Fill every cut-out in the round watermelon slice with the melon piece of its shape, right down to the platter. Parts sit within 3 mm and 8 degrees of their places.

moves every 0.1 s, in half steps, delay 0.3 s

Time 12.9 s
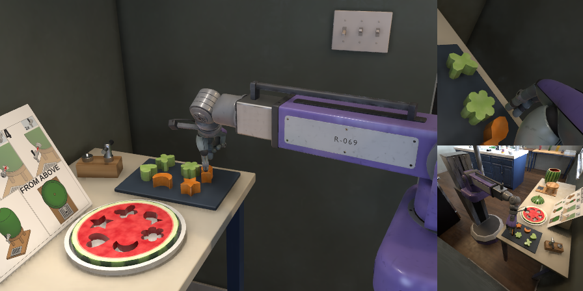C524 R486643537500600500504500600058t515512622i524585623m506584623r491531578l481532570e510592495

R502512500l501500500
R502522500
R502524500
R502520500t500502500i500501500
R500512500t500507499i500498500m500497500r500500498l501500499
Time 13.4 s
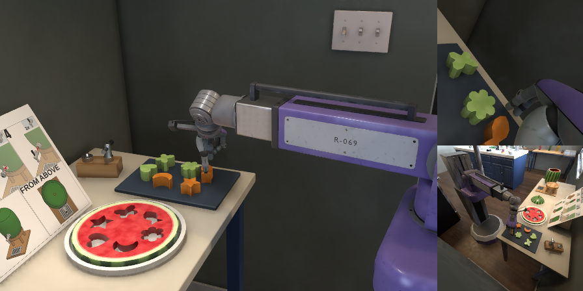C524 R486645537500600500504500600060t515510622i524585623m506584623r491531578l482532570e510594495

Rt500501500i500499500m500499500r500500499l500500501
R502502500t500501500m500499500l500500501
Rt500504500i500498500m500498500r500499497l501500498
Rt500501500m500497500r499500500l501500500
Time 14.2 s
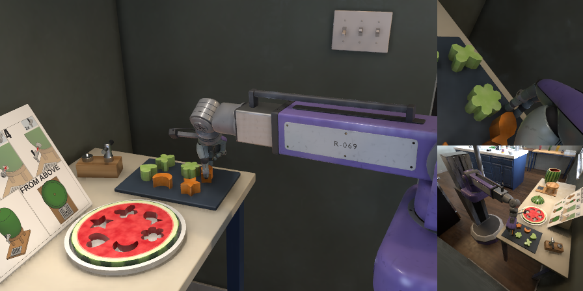C524 R486649537500600500504500600051t515516622i524582623m506581623r491531577l482532569e510597495

Rt500497500i500496500m500501500
Ri500495500m500501500
Rt500504499i500499500m500498499r500500499
Rt500509499i500498500m500494499r500499496l501500497
Rl501499496
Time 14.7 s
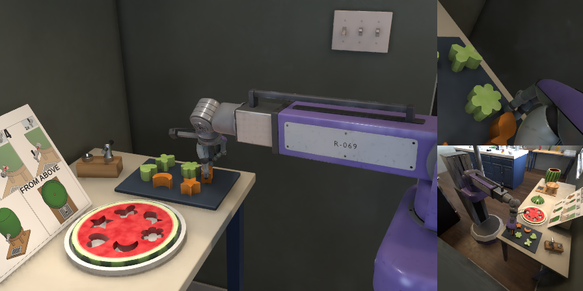C524 R486649537500600500504500600048t515514622i524577623m506577623r492531578l482532570e510597495

Rt500508499i499495499m500495499r500499496l502499496
Rm500495499r500499496l501499496
Rr500499496l501499496
Rt501508499m500495499r500499496l501500497
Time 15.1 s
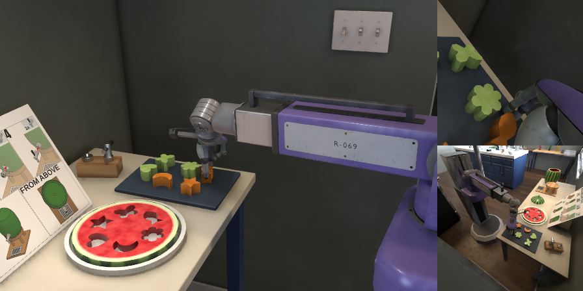C524 R486649537500600500504500600045t515516622i524576623m506575623r492530575l482531567e510597495

Rr500499496l501500497
R500490498r500499496
R500478498
R499462496500498500500r500500497l500501499
R496446491500496500500
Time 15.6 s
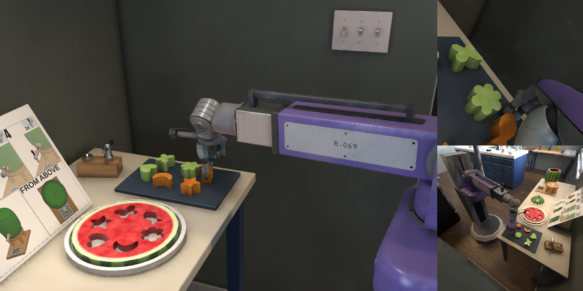C524 R486649537500600500504500600044t515516622i524575623m506575623r492529570l483530561e510597495

R484444473500490500500
R469454449500482500500t500509498r500500497
R458472428500476500500
R451486416500472500500
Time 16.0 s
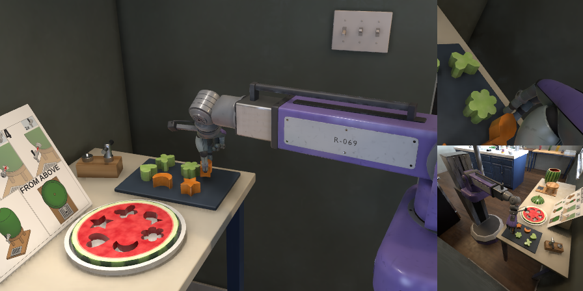C524 R485640535500600500502500600044t515516622i523575623m506575623r492529567l483531559e510589493

R449496413500470500500
R449498413500470500500
R451498416498470500500
R449500413498468501500
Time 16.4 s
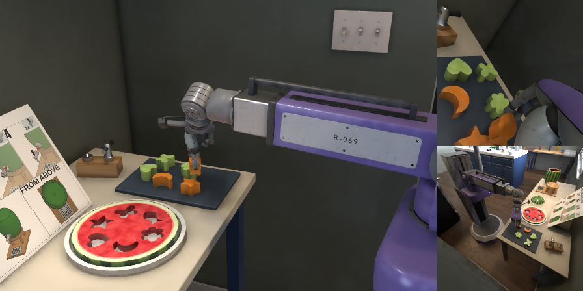C524 R476635520501600501485499599044t515516622i524575623m506575623r492529566l483531559e506586481

R449500415498470501500
R451500416500470502500
R452506418500470500500
R457520425500474500500
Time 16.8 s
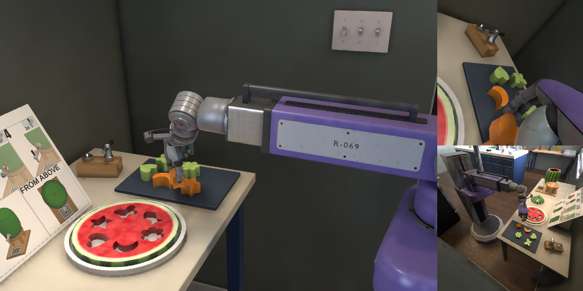C524 R465635503501600501464500593044t515516622i524575623m506575623r492529566l483531559e502586468

R466528444498480501500
R482526471
R496516491498496501500
hold
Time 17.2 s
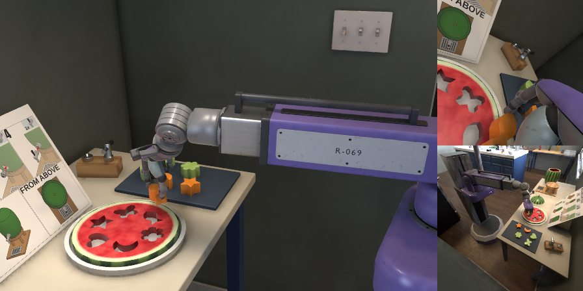C524 R457637488501600502448499585044t515516622i524575623m506575623r492529566l483531559e498588460

hold
hold
hold
R502506500502500499500
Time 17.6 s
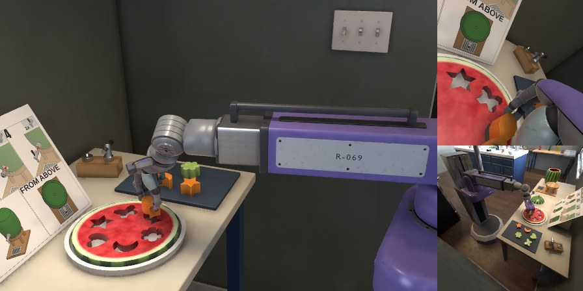C524 R454641484501600501444500583044t515516622i524575623m506575623r492529566l483531559e497591458

R502512500505498497500
R502514500
R504512501
R504510501
R502508500t499508499i500496500m500495499r499501498
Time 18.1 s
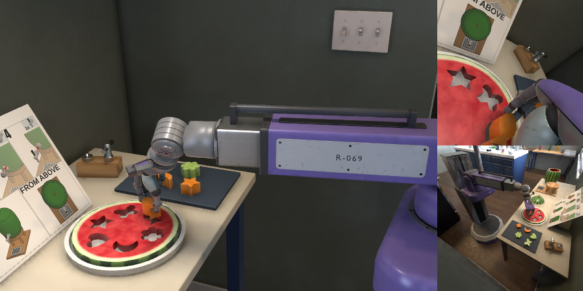C524 R454643484502600503443499582044t515516622i524575623m506575623r492529566l483531559e497593457

R502506500
R502504500
R502502500
hold
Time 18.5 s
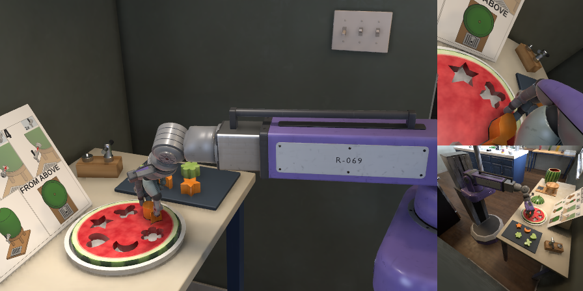C524 R454646484502600503443499582044t515516622i524575623m506575623r492529566l483531559e497595457

hold
hold
R502504500
R502512500t501508499r500500498
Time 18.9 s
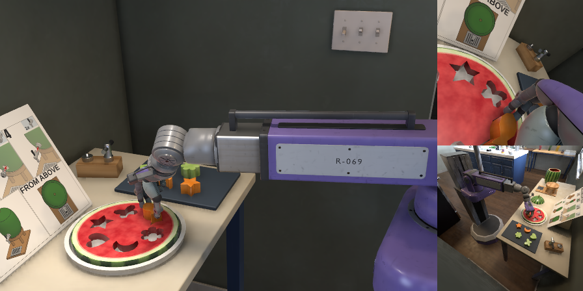C524 R454646484502600503443499582044t514516622i524575623m506575623r492529566l483531559e497595457

R502514500
R502512500t501506499i500497500m500496499r500500499l501500500
R502508500t500502500i500499500m500499500l501500500
R502504500t499500500i500501500m500501500r499500500l500500501
Rt499499500r499500500l500500501
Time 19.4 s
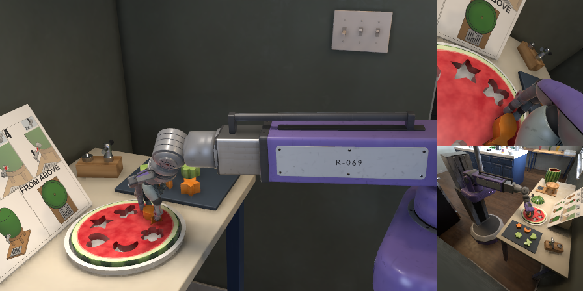C524 R454649484502600503443499582044t515516622i524575623m506575623r492529566l483531559e497597457

Ri500501500m500501500
Rt500498500i500501500
Rt500496500i500503500m500503500l501500500
Rt500493500i500507500m500507500r500500503l500500503
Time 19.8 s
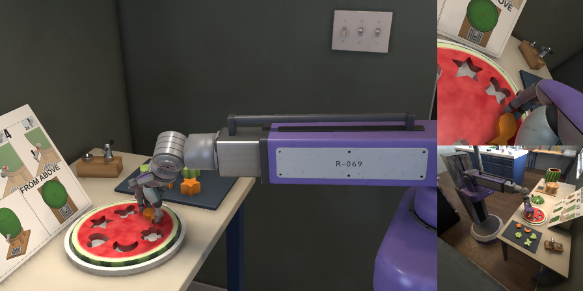C524 R454650484502600503443499582047t515515622i524577623m506577623r491529566l482531559e497598457

Rt500493500i499506500l500501505
R501494502m500503500r500500503l500501508
R501482502r500501503l500501505
R502466509500504500500t500500501i500498500m500498500r500502508l500501507
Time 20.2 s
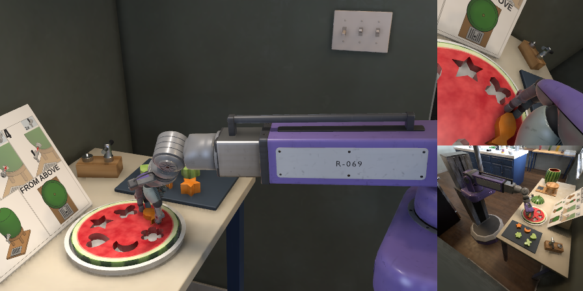C524 R454650484502600503443499582058t515510621i524583623m506583623r491529569l482531561e497598457

R503452530500512500500t500503501
R503452556500522500500t500504500
R500468582500532500500t501502500i500501500m500499500
R500484599500540502500t501506499i500497500m500497499r500500498l501500499
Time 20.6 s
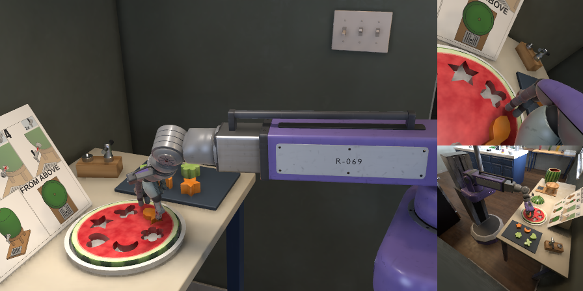C524 R454644486502600503446499584059t514509622i524582623m506582623r492531577l481532569e496593458

R500494609500544502500t500502500i500499500m501500500r499500500l501500501
R502498610500544500500t500503500m500499500r500500499l501500501
R500498609500544500500t499500500i500501500m500501500r500500501
R500498609501544502500m500501500
